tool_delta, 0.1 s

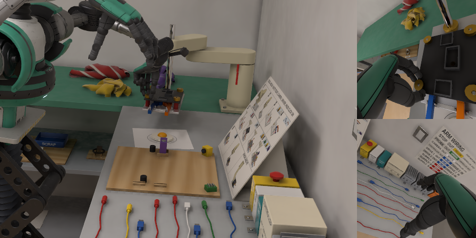R -94 257 1175, 0 100 0, 100 0 -7, 96, tips 15 -12 123, 21 106 124, 4 106 125, -13 107 122, -28 104 102. L -63 581 2076, 0 100 1, 49 0 -87, 24, tips 15 -27 125, 24 -67 125, 7 -66 125, -10 -40 66, -21 -39 59. Base. Camera 713, 2 31 95, 100 -8 0

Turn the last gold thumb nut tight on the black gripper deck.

R500500500t500500500i500500500m500500500r500500500l500500500 L500500501500499491493t500496500i500504500m500503500r500500501l500500500 B500500500
